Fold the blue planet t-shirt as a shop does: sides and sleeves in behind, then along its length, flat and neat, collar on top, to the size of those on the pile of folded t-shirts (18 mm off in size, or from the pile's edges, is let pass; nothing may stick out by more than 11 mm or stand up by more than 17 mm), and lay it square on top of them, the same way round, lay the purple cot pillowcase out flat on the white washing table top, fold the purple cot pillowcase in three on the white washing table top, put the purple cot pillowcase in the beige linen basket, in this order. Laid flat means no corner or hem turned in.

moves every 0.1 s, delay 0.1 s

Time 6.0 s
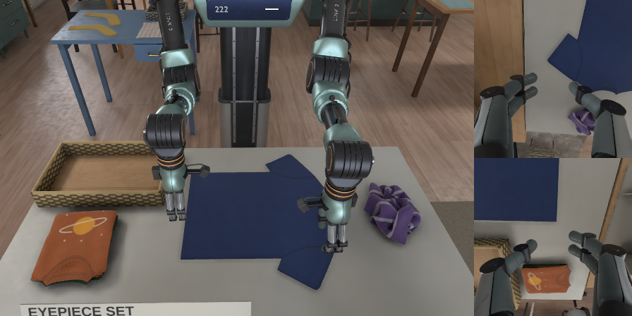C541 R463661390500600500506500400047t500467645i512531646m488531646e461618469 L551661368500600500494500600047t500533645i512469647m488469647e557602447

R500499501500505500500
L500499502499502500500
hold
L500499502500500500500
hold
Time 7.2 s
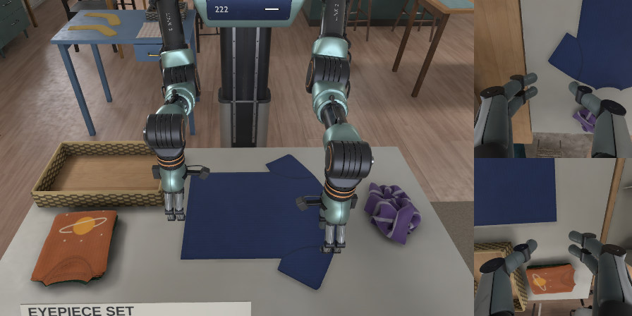C541 R463661390500600500501500400047t500467645i512531646m488531646e461618469 L551661367500600500499500600047t500533645i512469647m488469647e557602447

hold
hold
hold
R500501501 L500500501
R500504501e500505498 L500504501e501503498
R500510502e500511498 L500510501e501510498
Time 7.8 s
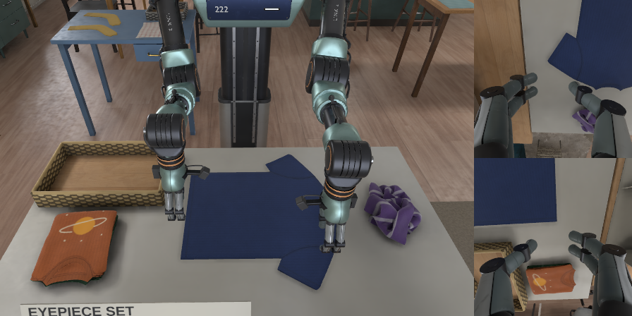C541 R463662390500600500501500400047t500467645i512531646m488531646e461618469 L551661368500600500499500600047t500533645i512469647m488469647e557602448

R500516502e500518498 L501516502e501517498
R500522501e500521499 L501521501e501520498
R500527501e499522499 L500526501e501521498
R500526501e499522499 L500526501e501520498
R500524501e499521499 L500524502e501520498
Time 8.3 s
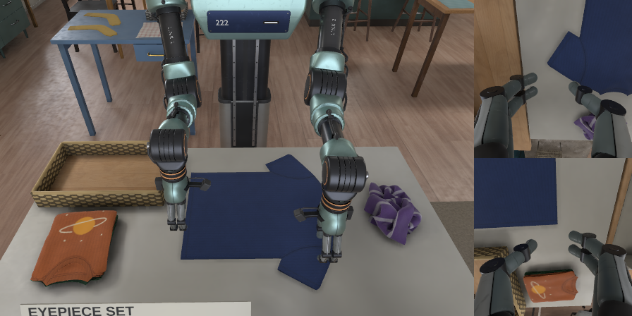C541 R463673390500600500501500400047t500467645i512531646m488531646e461627469 L551672368500600500499500600047t500533645i512469647m488469647e557611447

R500521501e500521498 L500521502e501520498
R500520501e500521498 L500520502e501520498
R500520501e500521498 L500520501e501520498
R500521501e500521498 L500521501e501520498
R500521501e500521498 L500521501e501520498
